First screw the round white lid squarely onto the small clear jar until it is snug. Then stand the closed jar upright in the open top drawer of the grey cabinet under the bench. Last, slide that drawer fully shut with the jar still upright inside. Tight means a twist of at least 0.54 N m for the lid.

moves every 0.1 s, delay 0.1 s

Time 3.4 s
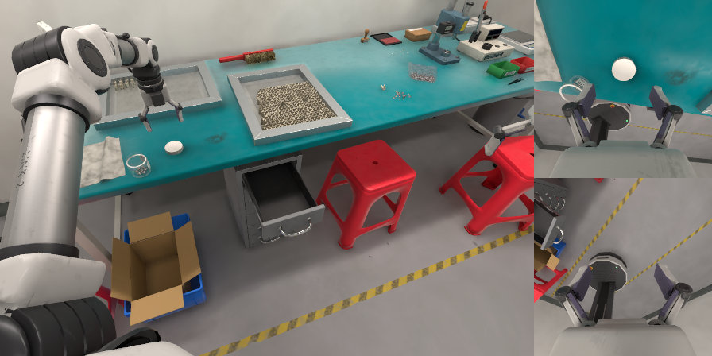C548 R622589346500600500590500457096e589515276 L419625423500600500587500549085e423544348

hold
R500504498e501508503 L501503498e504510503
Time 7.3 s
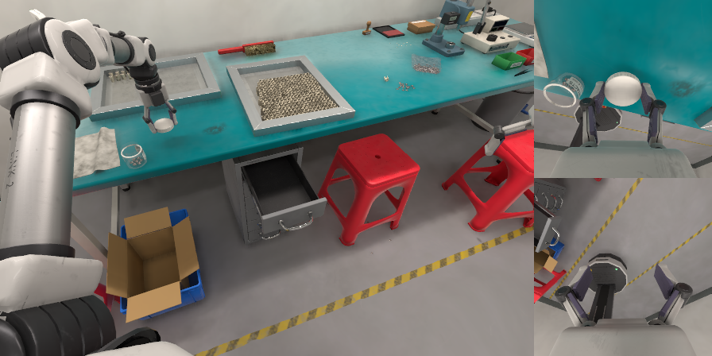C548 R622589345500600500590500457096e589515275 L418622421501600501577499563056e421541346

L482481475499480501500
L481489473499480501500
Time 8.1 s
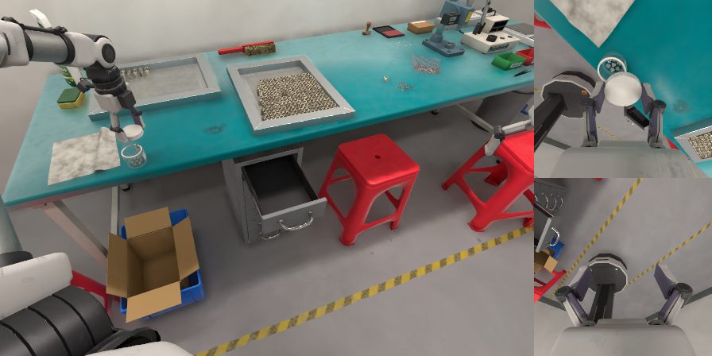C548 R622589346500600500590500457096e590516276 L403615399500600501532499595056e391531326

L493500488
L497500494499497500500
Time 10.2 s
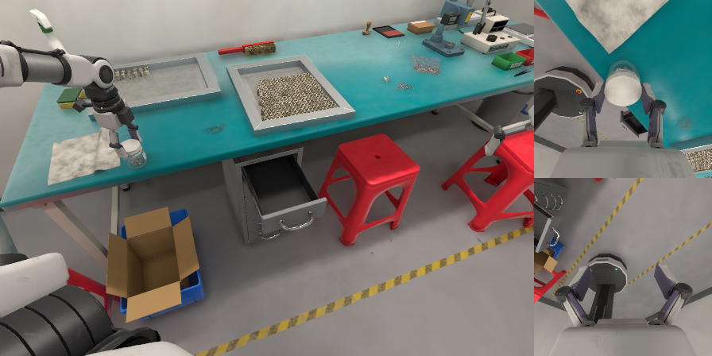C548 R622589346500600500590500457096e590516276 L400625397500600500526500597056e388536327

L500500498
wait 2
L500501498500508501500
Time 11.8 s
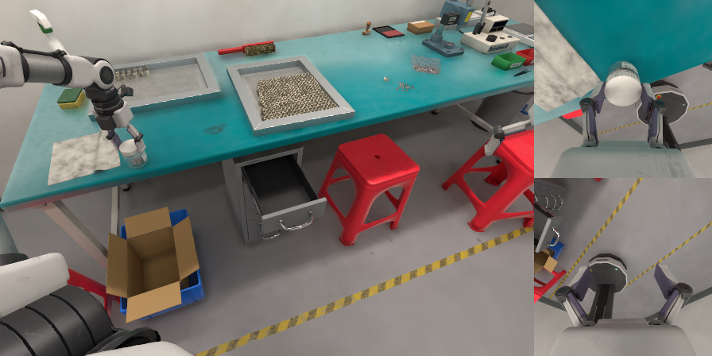C548 R622589346500600500590500457096e589516276 L400625397500600500598500480056e388536327

L500501498500534500500
L499501498500521500500
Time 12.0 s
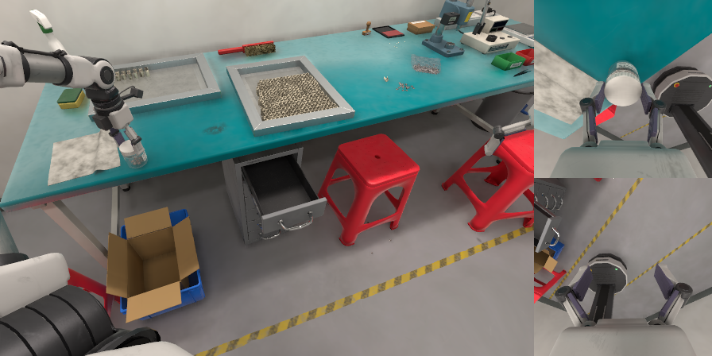C548 R622589346500600500590500457096e589516276 L400625397500600500588500452056e388536327

hold
hold
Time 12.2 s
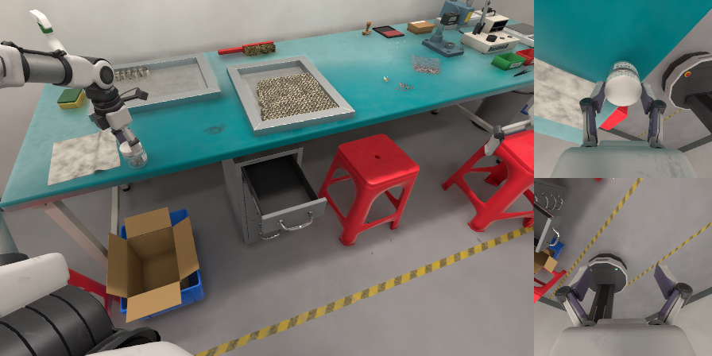C548 R622589346500600500590500457096e589516276 L400625397501600500578499438056e388536327

hold
R506506505502500496500 L504489497
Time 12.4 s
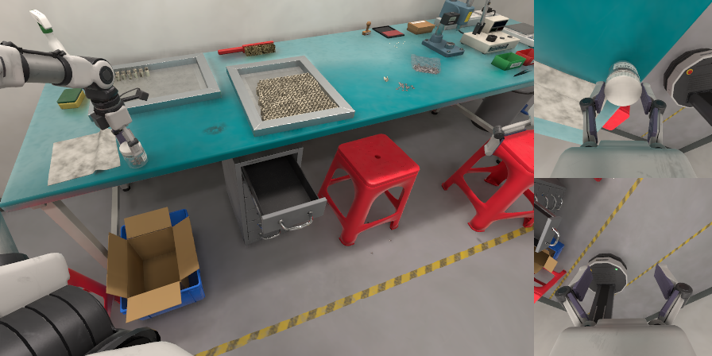C548 R622589346500600500590500457096e589516276 L400625397501600500577499437056e388536327

R512514512505499492500 L509476496500499501500
R519522519508497488500 L516461495500491501500
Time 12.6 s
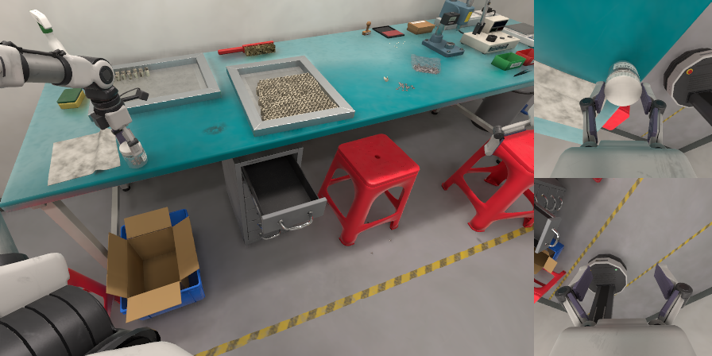C548 R623590347502600501590499457096e589516276 L401624397501600500577499437056e388536327

R524527525510496485500 L524454493500482500500
R526532531513494483500 L535458491500479500500
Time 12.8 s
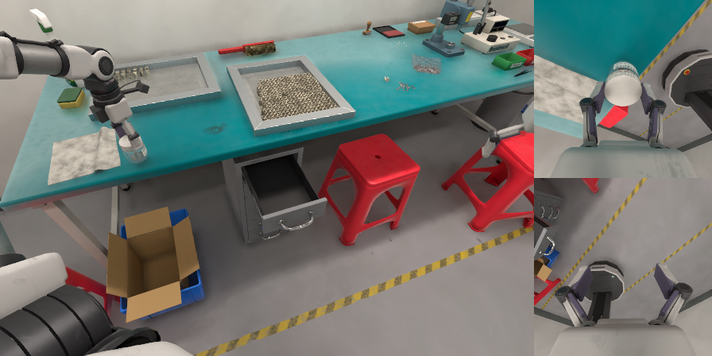C548 R626594350509599505591494459096e590518278 L404618396500600500580500440056e389532325

R524532536516492482500 L545469489499480500500
R518531539517489482500 L552483488499482499500
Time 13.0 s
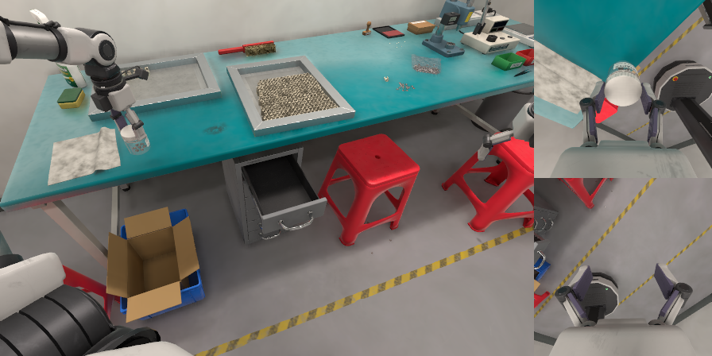C548 R631601357520597513591487461096e590522281 L410609395500600501588501453056e391526323

R512529540517487483497 L556492488500483499500
R503526539518485485500 L557498487500484499500
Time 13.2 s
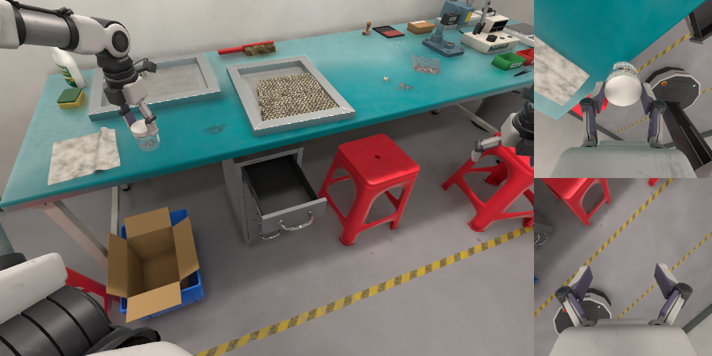C548 R635607365530592525592480466096e589527284 L420605393499600500593501464056e398520323

R496524538518484487500 L558499486500484499500
R487524537519482490500 L558499486500484498500
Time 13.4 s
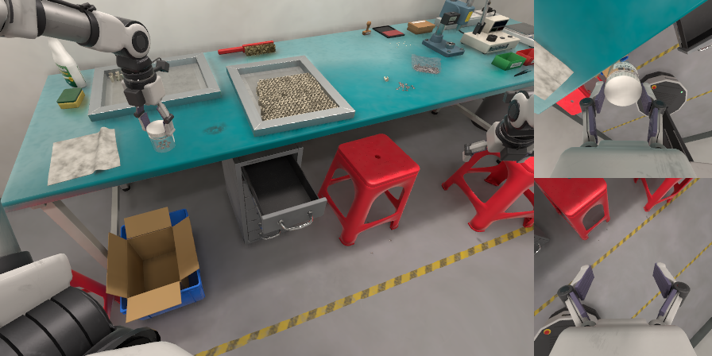C548 R636613373536585538592474472093e589531286 L431604391498600500597502475056e406515324

R480524536519480492500 L559500486500484498500
R471523532518479494500 L558503487500484498500
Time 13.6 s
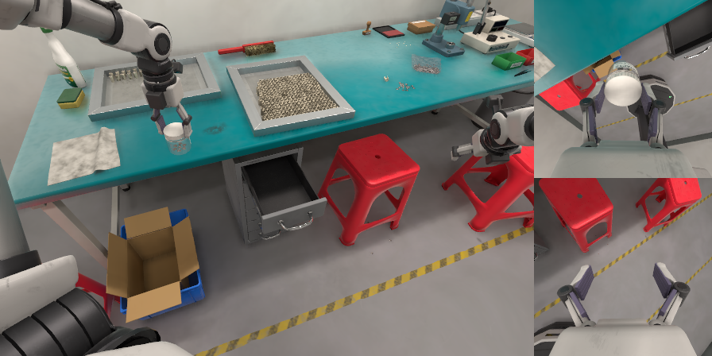C548 R634618381536577552593470480093e588536289 L443604389498600500599502486056e416510325

R464523528517478496500 L558505487500484498500
R455523523517476499500 L557508487500484498500
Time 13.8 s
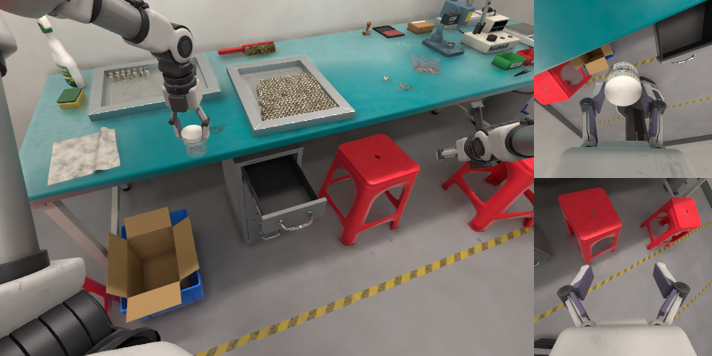C548 R629623388531569566594467490093e587540291 L454605386498600500600502497056e427507326

R447524517516475502497 L557510487500485498500
R440524509515474505500 L557512488500485498500
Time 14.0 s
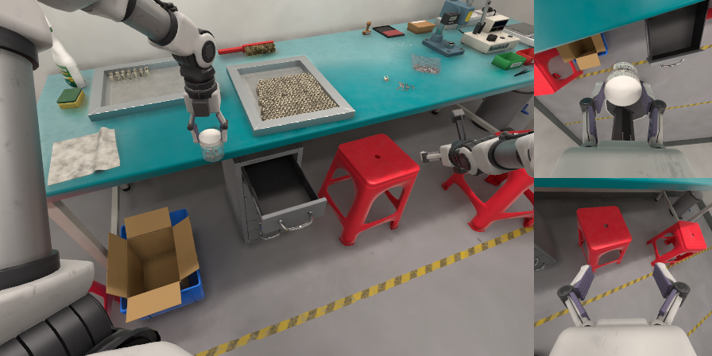C548 R621627393521561577594466501093e586545293 L466606384499600500600501508056e439505326

R437523503515473508500 L556515488500485498500
R432523495514472510500 L555518488500485499500
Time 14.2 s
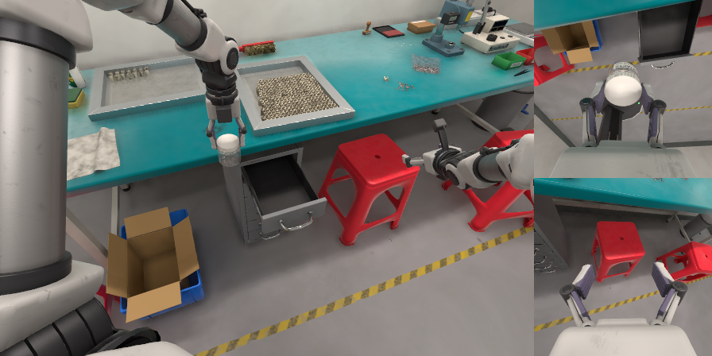C548 R609632396506553585594468514090e585550295 L477609382499600500598501519056e451504326

R430522488512472512500 L554520488500485499500
R428519479511471514500 L554522488500486498500
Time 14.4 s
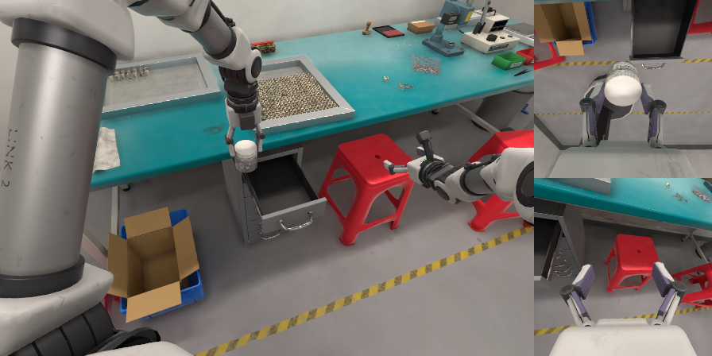C548 R596637396487545589592472528090e584555296 L488612379498600500596502529056e463506325

R427517471510470516500 L553524488500486498500
R428514462509470518500 L553525488500486498500
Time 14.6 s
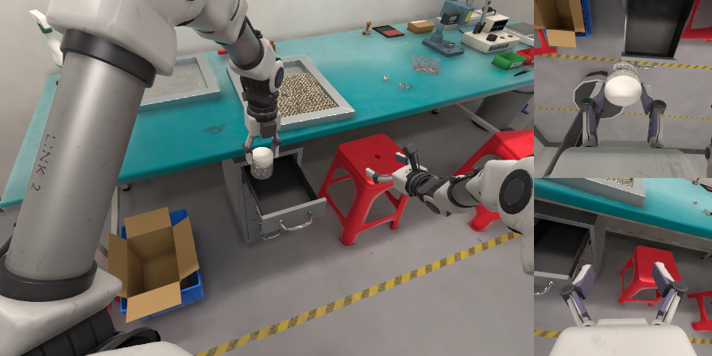C548 R582641393467536587587477543090e583560297 L498617377498600500592502538056e474509324

R432511456507471520500 L553525489500486498500
R440507453505473520500 L552525489501486498500
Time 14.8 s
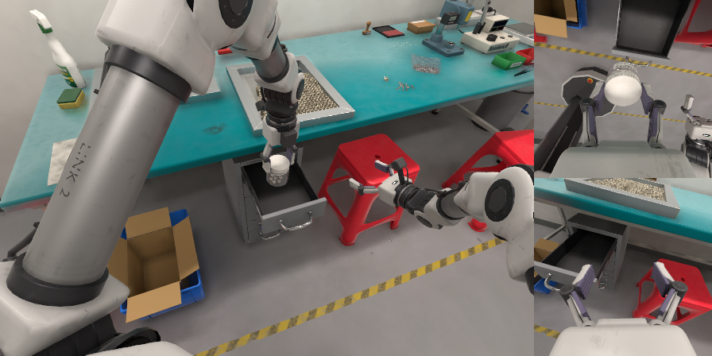C548 R567644386447526580580484558090e582565298 L509622375499600500588501547056e484513323

R449504453504475519500 L549524489501487498500
R462501460503479516500 L541520491500489499500
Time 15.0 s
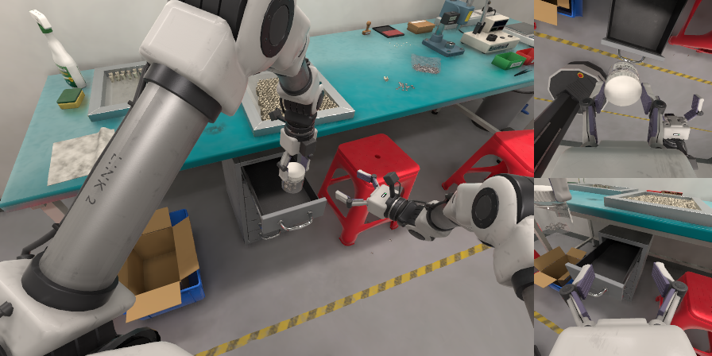C548 R555646377430515570570491571090e581570299 L519627373499600500583501556056e493519321

R473500469502484512500 L531514493500492499500
R485499482501491507500 L517508496
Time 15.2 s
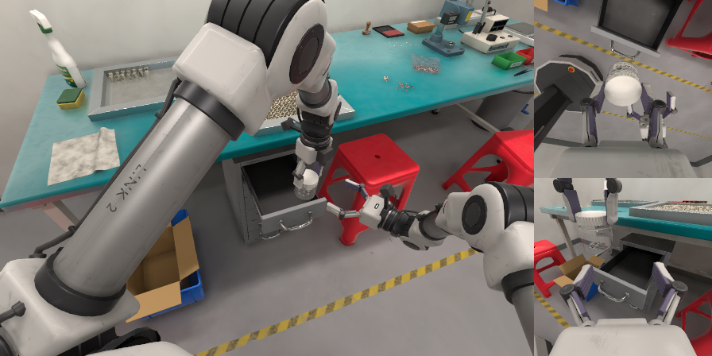C548 R547646369420506560560497580090e580574299 L528631371499600500578501562056e499524320

L506503497500498498500
hold
